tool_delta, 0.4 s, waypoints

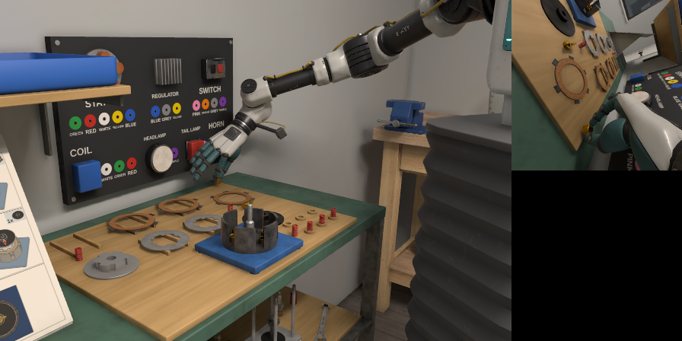R -103 360 1217, -39 91 15, -43 -4 -90, 53, tips 18 32 126, 22 60 127, 4 139 114, -16 134 108, -35 118 91. Base. Camera 405, 0 27 96, 100 -1 0

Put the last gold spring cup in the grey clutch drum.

R495621438516497534486t500504499i500496499m500500500r500500500l500500500 B500500500
